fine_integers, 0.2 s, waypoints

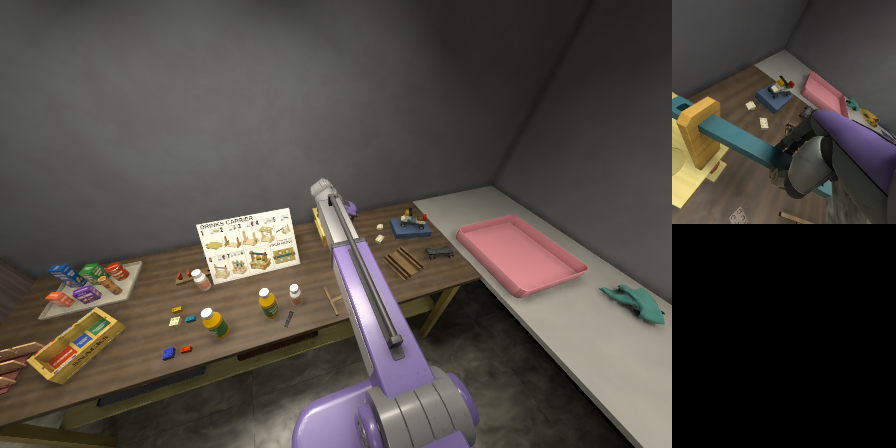R 727 -129 243, 9 2 -100, -3 -100 -2, 20, tips 14 28 122, 23 63 123, 6 64 123, -8 28 64, -17 31 56. Base. Camera 35 145 897, 70 -23 -67, -31 -95 0
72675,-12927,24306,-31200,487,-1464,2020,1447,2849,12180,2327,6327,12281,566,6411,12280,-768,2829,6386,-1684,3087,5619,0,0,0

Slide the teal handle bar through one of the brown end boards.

73918,-12836,24136,-31262,664,-1526,523,2108,5256,11275,2163,5025,11950,548,5490,11950,-794,2830,6303,-1641,3098,5706,-4,-1,-1
